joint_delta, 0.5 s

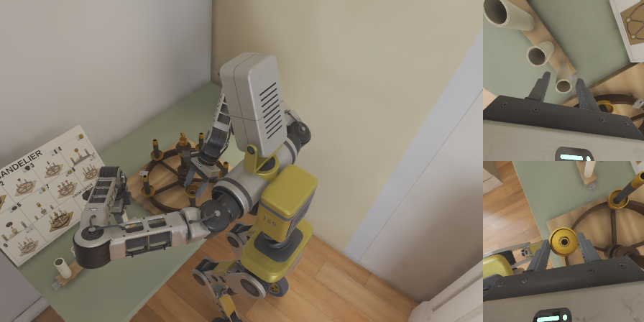R joints 115 12 -100 131 -96 49 46, 240 92 172, 8 47 -88, 98 -17 0, 53. L joints 114 63 -124 114 -86 74 87, 394 291 89, 0 0 -100, 64 -77 0, 50. Torso joints 331. Base. Camera -284 627 1147, 36 -57 -74, -79 -61 8

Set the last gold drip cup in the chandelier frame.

R486495484504467495517490 B500500500
